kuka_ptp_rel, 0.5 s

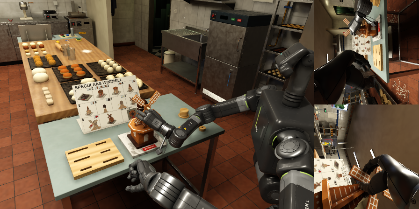R joints 59 9 -76 85 -50 -89 41, 613 -62 228, 70 -70 -16, 57 40 72, 28, tips 16 24 125, 24 66 125, 7 66 125, -10 43 56, -22 42 51. L joints 52 78 -42 99 117 -49 -94, 517 361 235, 73 -3 -68, -5 99 -9, 23, tips 15 -28 124, 24 -65 125, 6 -66 126, -10 -40 66, -21 -39 59. Torso joints 334. Base. Camera 336 836 812, 19 -86 -48, -97 -24 4

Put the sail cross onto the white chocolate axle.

R: PTP_REL {A1 -0.09, A2 0.19, A3 0.03, A4 0.40, A5 -0.04, A6 -0.11, A7 -0.16}
R: GRIP(13.1)
